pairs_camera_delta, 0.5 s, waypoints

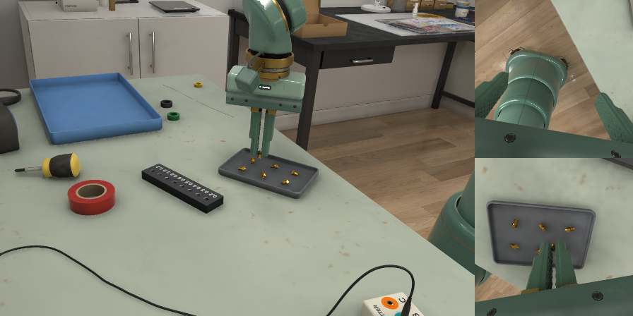R 36 -18 726, -7 88 46, -98 -14 12, 6. L 373 -8 457, -6 89 46, -95 -19 25, 110. Camera 360, 6 -89 -46

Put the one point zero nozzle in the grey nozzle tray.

R: position x=+1 y=+20 z=+8 grip=-3 | L: position x=+0 y=+0 z=+0
